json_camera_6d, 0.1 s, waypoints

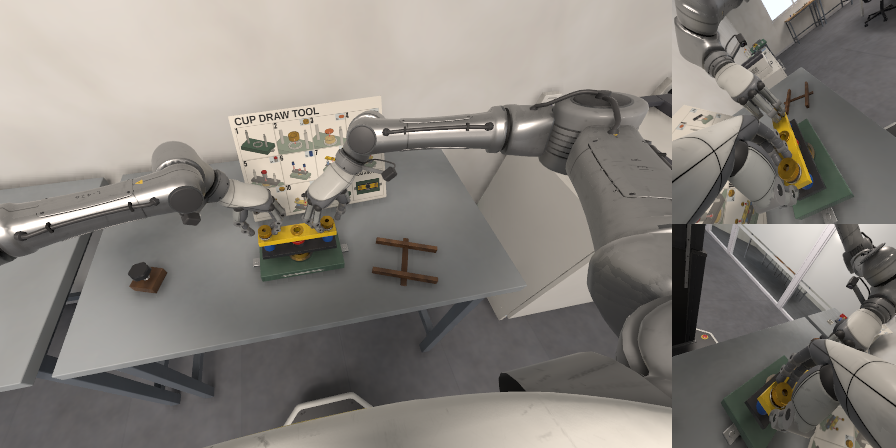R -18 -8 706, 0 59 81, -86 42 -30, 36, tips 14 24 134, 26 77 135, 7 77 135, -11 43 68. L -175 13 687, -2 61 80, -96 22 -19, 36, tips 14 -25 134, 26 -77 136, 7 -77 135, -11 -43 71. Base. Camera 1553, 0 -60 -80
{"right": {"position": [-0.018, -0.008, 0.706], "rotation": [0.518, 0.691, -0.503, -0.855, 0.421, -0.302], "gripper": 0.036, "thumb": [0.014, 0.024, 0.134], "index": [0.026, 0.077, 0.135], "middle": [0.007, 0.077, 0.135], "ring": [-0.011, 0.043, 0.068]}, "left": {"position": [-0.175, 0.013, 0.687], "rotation": [0.296, 0.763, -0.575, -0.955, 0.225, -0.193], "gripper": 0.036, "thumb": [0.014, -0.025, 0.134], "index": [0.026, -0.077, 0.136], "middle": [0.007, -0.077, 0.135], "ring": [-0.011, -0.043, 0.071]}, "base": [0.000, 0.000, 0.000]}

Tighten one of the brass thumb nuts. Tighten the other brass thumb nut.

{"right": {"position": [-0.021, -0.009, 0.704], "rotation": [0.984, 0.144, -0.109, -0.181, 0.787, -0.590], "gripper": 0.036, "thumb": [0.014, 0.024, 0.134], "index": [0.026, 0.076, 0.135], "middle": [0.007, 0.076, 0.135], "ring": [-0.011, 0.043, 0.070]}, "left": {"position": [-0.173, 0.014, 0.686], "rotation": [0.907, 0.341, -0.248, -0.422, 0.725, -0.545], "gripper": 0.037, "thumb": [0.014, -0.023, 0.134], "index": [0.025, -0.076, 0.136], "middle": [0.006, -0.077, 0.135], "ring": [-0.011, -0.043, 0.072]}, "base": [0.000, 0.001, 0.000]}
